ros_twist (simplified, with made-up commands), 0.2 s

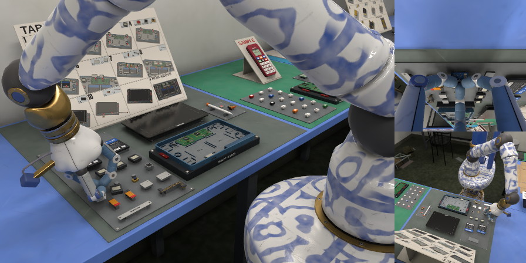R 462 238 11, 0 -36 -93, 86 -47 18, 5, tips 0 -14 132, 9 7 132, -5 3 131. Base. Camera -84 497 419, 65 -61 -45, -68 -73 -1

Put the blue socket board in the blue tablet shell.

twist: {linear: {x: 0.000, y: 0.000, z: 0.013}, angular: {x: 0.00, y: 0.00, z: 0.00}}
gripper: {position: 0.002}
thumb: {thumb_x: 0.000, thumb_y: 0.000, thumb_z: 0.000}
index: {index_x: 0.000, index_y: 0.000, index_z: 0.000}
middle: {middle_x: 0.000, middle_y: 0.000, middle_z: 0.000}
cmd_vel: {linear: {x: 0.000, y: 0.000}, angular: {z: 0.00}}
